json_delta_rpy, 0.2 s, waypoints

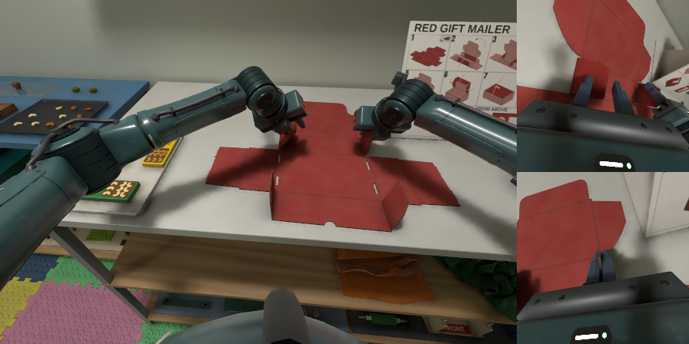R 677 -236 41, 68 -2 -74, -4 -100 0, 2. L 646 -37 63, 57 -41 -71, -3 -87 49, 36. Base. Head 5 43. Camera 112 7 393, 73 6 -68, 9 -100 0

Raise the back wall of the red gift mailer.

{"right": {"position": {"x": -0.1, "y": 0.8, "z": -0.2}, "rotation": {"roll": 0.2, "pitch": 0.2, "yaw": 0.0}, "grip": 0.00}, "left": {"position": {"x": -2.0, "y": -25.9, "z": -27.9}, "rotation": {"roll": -2.0, "pitch": 0.5, "yaw": -0.5}, "grip": 0.32}, "base": {"forward": 0.1, "left": -0.2, "turn_left": 0.0}}
